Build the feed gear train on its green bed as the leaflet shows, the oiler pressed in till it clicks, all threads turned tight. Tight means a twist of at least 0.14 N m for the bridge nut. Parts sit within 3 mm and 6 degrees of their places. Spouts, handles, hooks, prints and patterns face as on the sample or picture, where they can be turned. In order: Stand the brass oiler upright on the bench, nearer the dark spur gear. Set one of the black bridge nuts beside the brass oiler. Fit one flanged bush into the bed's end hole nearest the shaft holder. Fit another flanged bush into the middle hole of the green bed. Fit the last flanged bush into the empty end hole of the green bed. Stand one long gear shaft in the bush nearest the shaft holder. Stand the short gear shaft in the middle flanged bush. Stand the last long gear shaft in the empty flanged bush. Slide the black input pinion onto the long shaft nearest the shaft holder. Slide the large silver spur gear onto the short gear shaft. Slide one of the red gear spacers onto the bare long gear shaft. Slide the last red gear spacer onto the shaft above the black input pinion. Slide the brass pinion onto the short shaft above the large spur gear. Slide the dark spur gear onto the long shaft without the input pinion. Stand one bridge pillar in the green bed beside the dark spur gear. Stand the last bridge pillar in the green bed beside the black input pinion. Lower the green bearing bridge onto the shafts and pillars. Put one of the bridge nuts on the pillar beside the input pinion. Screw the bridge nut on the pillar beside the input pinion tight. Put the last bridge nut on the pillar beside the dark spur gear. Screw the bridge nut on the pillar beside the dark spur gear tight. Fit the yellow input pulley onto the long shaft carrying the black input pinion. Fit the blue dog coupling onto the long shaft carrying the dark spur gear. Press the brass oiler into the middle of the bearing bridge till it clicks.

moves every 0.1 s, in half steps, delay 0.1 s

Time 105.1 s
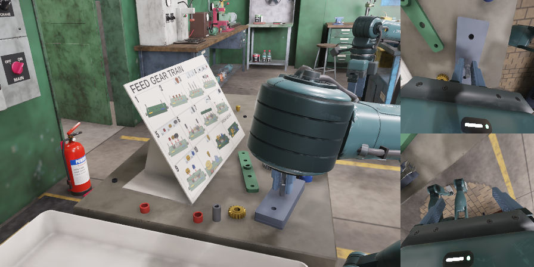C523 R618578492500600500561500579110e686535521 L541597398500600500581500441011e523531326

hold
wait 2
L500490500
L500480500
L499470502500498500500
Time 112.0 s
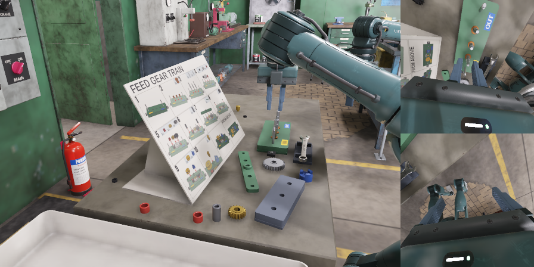C523 R618578492500600500561500579110e686535521 L551579475499600501596501471022e535519402

L457492392e450476398
L457492392e455484396
L457492392e460492394
L456492394e469496393
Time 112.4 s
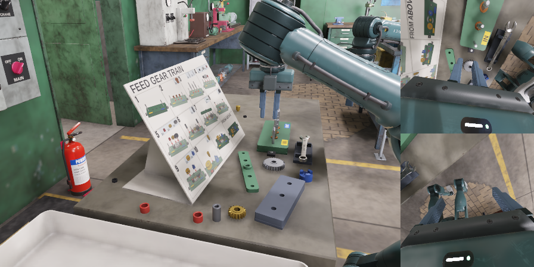C523 R618578492500600500561500579110e686535521 L542577453499600501596501471022e525515380

L456492394e476500392
L457492392
L457492392
L457494392
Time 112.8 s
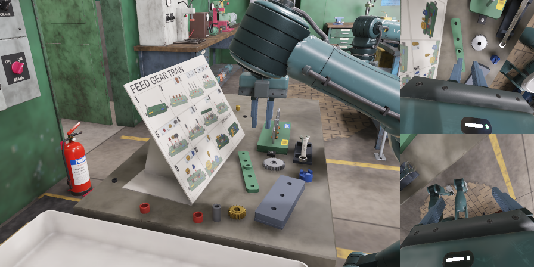C523 R618578492500600500561500579110e686535521 L533575430500600501596501471022e521516356

L456492394
L458494395e512524394
L462500406e516526407
L468508421e515530424
